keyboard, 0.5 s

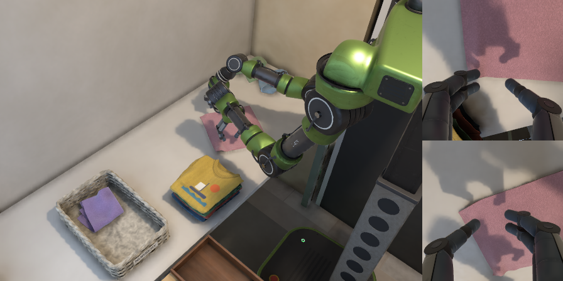R 41 1158 1348, -2 100 0, 100 2 4, 38, tips 0 -28 146, 12 27 147, -12 27 147. L 88 1158 1157, -8 100 -2, 97 8 22, 38, tips 0 28 146, 12 -27 147, -12 -27 147. Base. Camera 2050, 1 72 70, 100 -1 0

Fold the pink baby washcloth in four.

R> d30 f27 w6 q11 l1 L> d35 f28 w17 q3 l3 x1
